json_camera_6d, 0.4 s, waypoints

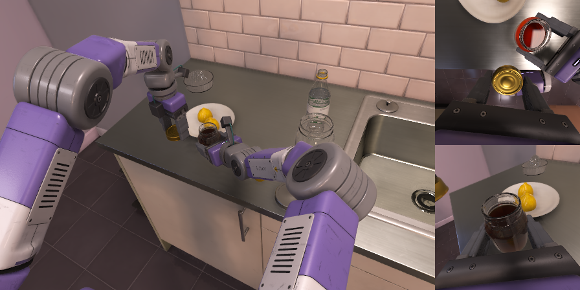R -21 -10 913, -43 -24 87, 85 -44 30, 68. L -116 -42 830, 12 71 69, 76 38 -53, 58. Camera 1594, -12 -71 -69
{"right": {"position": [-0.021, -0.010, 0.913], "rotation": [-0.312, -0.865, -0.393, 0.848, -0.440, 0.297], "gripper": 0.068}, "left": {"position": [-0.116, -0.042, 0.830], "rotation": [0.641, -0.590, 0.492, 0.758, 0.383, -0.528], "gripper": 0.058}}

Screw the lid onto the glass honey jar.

{"right": {"position": [-0.075, 0.012, 0.920], "rotation": [-0.351, -0.841, -0.411, 0.772, -0.508, 0.381], "gripper": 0.058}, "left": {"position": [-0.116, -0.042, 0.830], "rotation": [0.640, -0.590, 0.492, 0.758, 0.383, -0.528], "gripper": 0.048}}
